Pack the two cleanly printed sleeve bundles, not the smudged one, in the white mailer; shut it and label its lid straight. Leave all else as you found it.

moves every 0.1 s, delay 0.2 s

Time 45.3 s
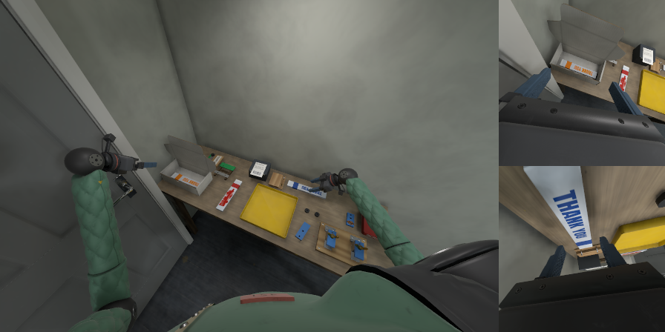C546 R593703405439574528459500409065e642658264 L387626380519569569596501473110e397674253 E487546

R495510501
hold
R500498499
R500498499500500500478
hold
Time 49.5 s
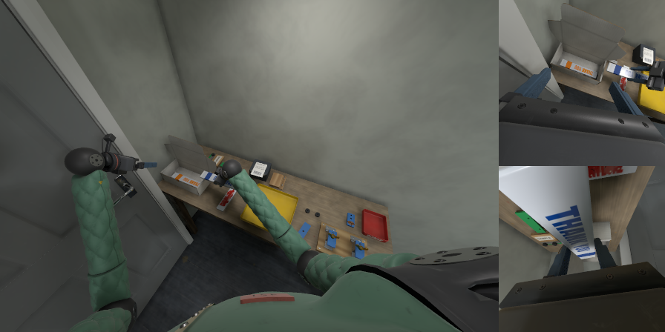C546 R458678398456581539458520411045e564679290 L388627380519569569596500473110e399674252 E487546

R447502514496500500500
R449502517496500500500
R449501519495500501500
R450501522494501501500
R453502524494501501500
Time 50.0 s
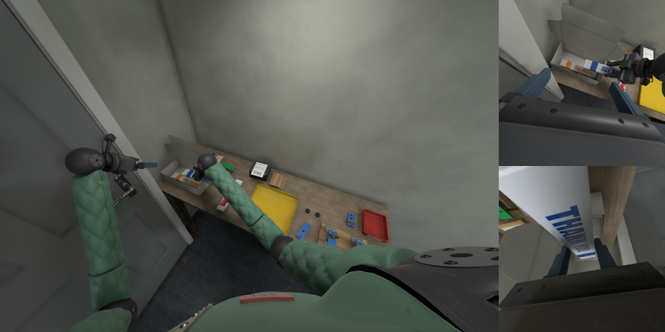C546 R427680406456584532458512410045e539673302 L388627380519569569596500473110e399674252 E487546

R456502524494500501500
R462501522495500501500
R472500517496500501500
R484499510
R494498504499500501500
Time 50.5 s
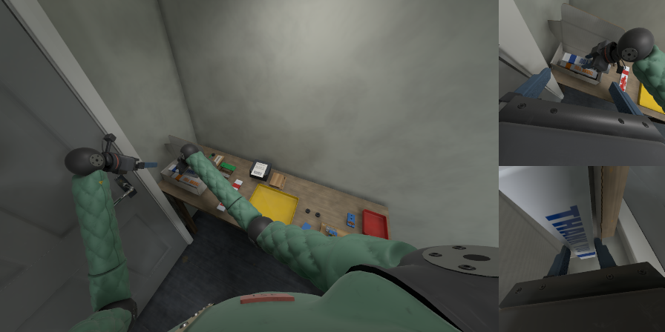C546 R405682417455586524458503410045e517659315 L388627380519569569596500473110e400674252 E487546

hold
R502498500
hold
hold
hold
